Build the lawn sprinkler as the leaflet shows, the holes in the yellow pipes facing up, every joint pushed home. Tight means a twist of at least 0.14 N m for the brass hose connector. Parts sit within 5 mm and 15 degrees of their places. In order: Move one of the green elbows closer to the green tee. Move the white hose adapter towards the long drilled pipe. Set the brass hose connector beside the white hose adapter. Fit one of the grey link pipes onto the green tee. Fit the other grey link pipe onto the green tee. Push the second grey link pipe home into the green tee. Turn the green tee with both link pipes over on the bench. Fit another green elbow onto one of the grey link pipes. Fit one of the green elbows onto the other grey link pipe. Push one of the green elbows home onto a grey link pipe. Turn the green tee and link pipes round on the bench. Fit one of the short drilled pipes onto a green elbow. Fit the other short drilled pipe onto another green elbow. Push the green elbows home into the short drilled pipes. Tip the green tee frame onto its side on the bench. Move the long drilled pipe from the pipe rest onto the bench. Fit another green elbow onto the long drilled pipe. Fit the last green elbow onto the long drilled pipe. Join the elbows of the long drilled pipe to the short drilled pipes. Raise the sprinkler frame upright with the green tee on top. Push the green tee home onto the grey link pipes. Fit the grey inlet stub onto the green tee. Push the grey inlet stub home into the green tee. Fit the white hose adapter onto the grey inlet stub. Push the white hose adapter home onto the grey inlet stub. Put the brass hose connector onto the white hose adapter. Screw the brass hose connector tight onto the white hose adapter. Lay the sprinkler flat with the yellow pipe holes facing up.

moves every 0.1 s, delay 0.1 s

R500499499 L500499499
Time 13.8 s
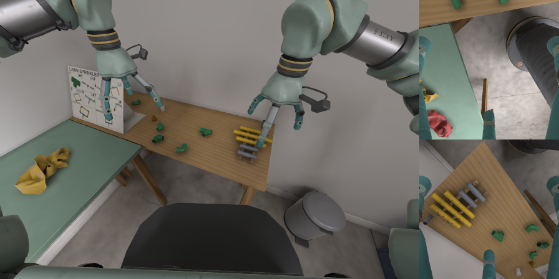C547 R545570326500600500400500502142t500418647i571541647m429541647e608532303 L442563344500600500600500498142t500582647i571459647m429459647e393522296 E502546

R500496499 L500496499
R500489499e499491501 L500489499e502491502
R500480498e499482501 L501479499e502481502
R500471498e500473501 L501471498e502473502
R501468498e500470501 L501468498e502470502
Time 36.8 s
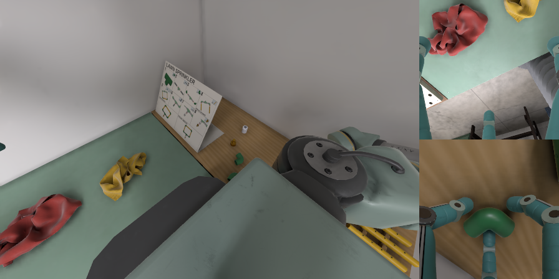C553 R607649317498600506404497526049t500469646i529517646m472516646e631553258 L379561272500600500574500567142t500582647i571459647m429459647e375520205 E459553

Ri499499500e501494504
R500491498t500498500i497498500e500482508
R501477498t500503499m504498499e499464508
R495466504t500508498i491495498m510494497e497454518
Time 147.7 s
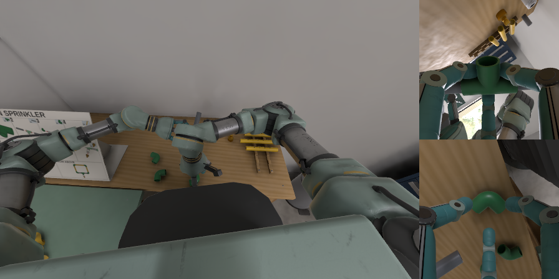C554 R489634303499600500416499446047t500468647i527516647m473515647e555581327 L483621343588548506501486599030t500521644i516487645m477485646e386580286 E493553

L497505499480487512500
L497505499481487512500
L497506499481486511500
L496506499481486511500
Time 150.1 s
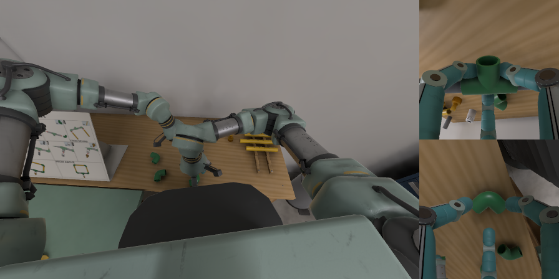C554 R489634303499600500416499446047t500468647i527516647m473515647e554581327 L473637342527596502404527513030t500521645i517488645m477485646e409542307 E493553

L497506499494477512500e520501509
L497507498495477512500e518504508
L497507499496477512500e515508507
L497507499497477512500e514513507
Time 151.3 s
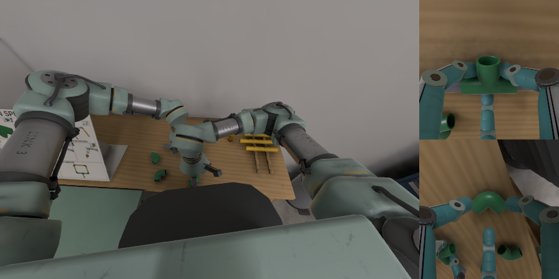C554 R489634302499600500416499446047t500468647i527516647m473515647e554581327 L470648342497600500410498456030t500521645i517488646m478484646e419552312 E493553

L500501499
hold
hold
hold
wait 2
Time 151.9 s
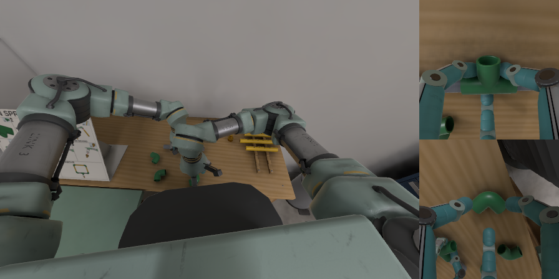C554 R489634303499600500416499446047t500468647i527516647m473515647e554581327 L470648342498600500410498456030t500521645i517488646m478484645e419553312 E493553

R499499500
hold
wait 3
R500509499500501500500
R500518499500502499500
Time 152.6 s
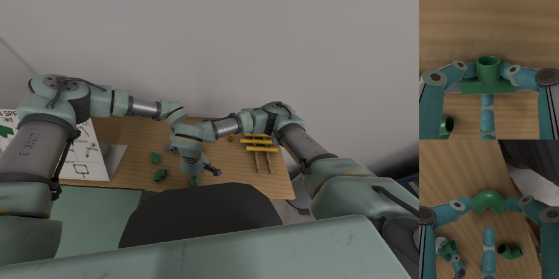C554 R488634303499600500416499446047t500468647i527516647m473515647e554581327 L470648342498600500410498456030t500521645i517488646m478484645e419553312 E493553

R500524499
R500523499
R500521499501501500500
R500519499e502508497
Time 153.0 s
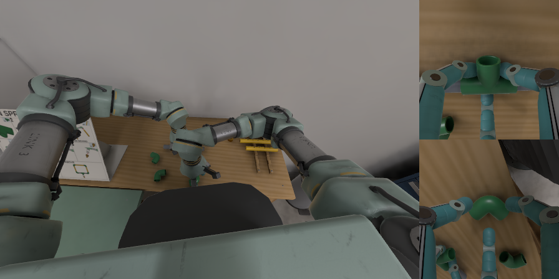C554 R488640303500600499415500447047t500468647i527516647m473515647e554585326 L470648342498600500410498456030t500521645i517488646m478484645e419553312 E493553

R500517499e502504498
R501516499e501502499
R501511499e501501499
hold
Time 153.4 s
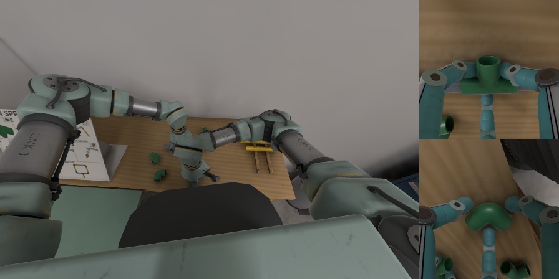C554 R488647303500600500415500447047t500468647i527516647m473515647e554587325 L470649342498600500410498456030t500521645i517488646m478484646e419553312 E493553

hold
hold
hold
Rt500506500i495497500m505497500 Lt501476487i460516469m545523462
R500499499
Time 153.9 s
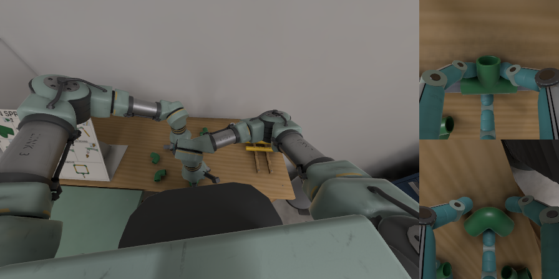C554 R488648303500600500415500448047t500469647i527516647m473515647e554587325 L470649342498600500410498456030t500521645i517488646m478484645e419553312 E493553

Rt500506500i495497500m505497500
Rt500506500i495497500m505497500
Rt500506500i495497500m505497500
Rt500503500i495497500m502499500
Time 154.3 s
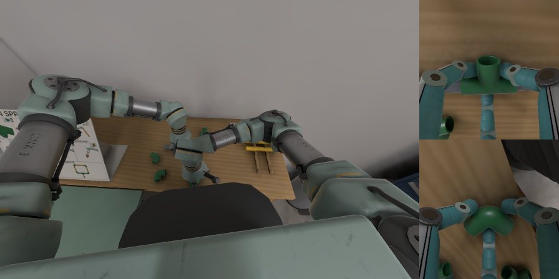C554 R488648303500600500415500448034t500476647i522512647m478512647e554587325 L470649342498600500410498456030t500521645i517488645m478484646e419553312 E493553

Rt500504498i496498498m505497498
Rt500510496i488494494m513493494
Rt500516493i482490490m520488489
Rt500517492i480489489m522487488
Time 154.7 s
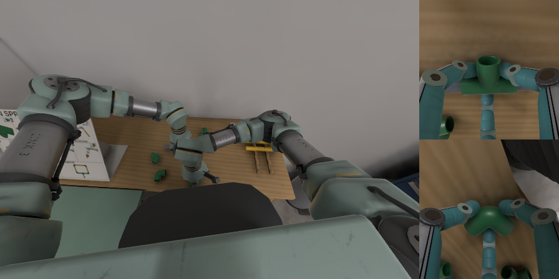C554 R488648303500600500415500447029t500478647i519511647m479512647e554587325 L470649342498600500410498456030t500521645i517488645m478484646e419553312 E493553

hold
Rm522487488
Rt500515493m521487488
Ri481491490 L500500499499500500500
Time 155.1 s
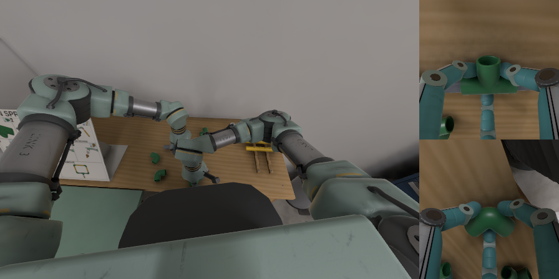C554 R488648303500600500415500447027t500480646i518510646m480512647e554587325 L470649342498600500410498456030t500521645i517488645m478484646e419553312 E493553

R500491499
R500477499
R502464503500501500500 L500500499499500500500
R506457510500502500500
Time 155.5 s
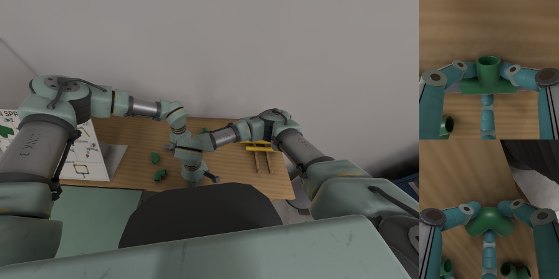C554 R488643303500600500415500448027t500480646i518510646m480512647e554584326 L470649342498600499410498456030t500521645i517488645m478484645e419553312 E493553

R514464523500506500500
R522480539500510500500
R530496552500513500500
R534506560500515501500
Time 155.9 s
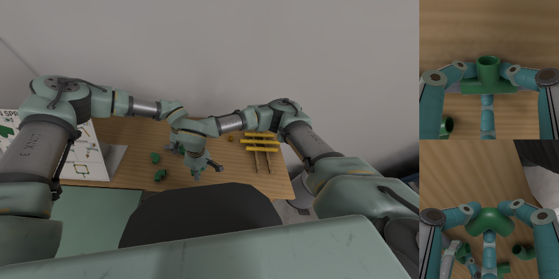C554 R493635313500600500411500455027t500480646i518510646m480512647e562578328 L470649343498600499410498456030t500521645i517488645m478484645e419553312 E493553

R535510562500515501500i481492490m520486488
R535512562500515501500
R532512558501514500500
R528511550501512500500
